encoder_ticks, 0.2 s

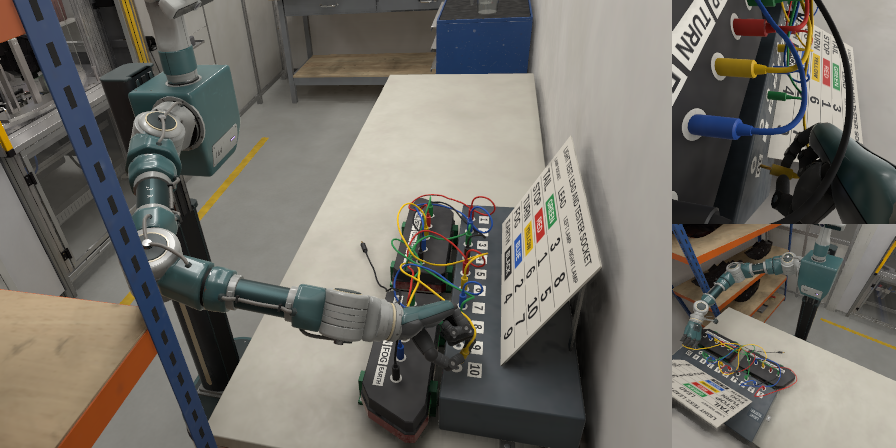R joints 61 63 -70 69 131 -18 -115, 720 -418 120, 77 -28 -57, 44 88 16, 1, tips 17 35 106, 19 56 108, 7 45 62, -10 43 55, -22 42 50. Torso joints 713. Base. Camera 731 -1020 788, -28 79 -55, 96 27 -10
2744,2767,1254,2832,3543,1846,736,1,17,35,106,19,56,108,7,45,62,-10,43,55,-22,42,50,713,0,0,2048

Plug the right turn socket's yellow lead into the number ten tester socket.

2726,2759,1285,2814,3561,1816,699,0,19,44,102,21,48,104,7,45,62,-11,43,55,-22,42,50,713,0,0,2048
